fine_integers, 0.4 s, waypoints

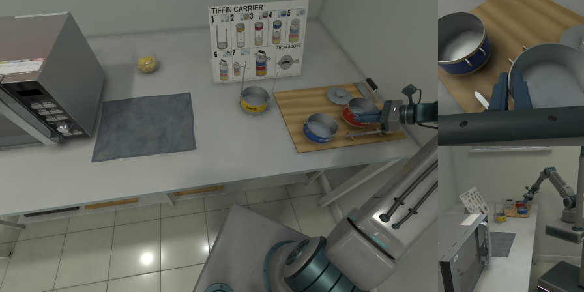R 645 -78 72, 10 77 -63, 99 -13 0, 7. Base. Camera -14 180 649, 48 23 -85, 43 -90 0
64456,-7792,7171,-18144,-15884,-8655,658,0,0,0

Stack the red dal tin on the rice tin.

64006,-5913,15352,-18189,-15895,-8703,499,-3,2,2
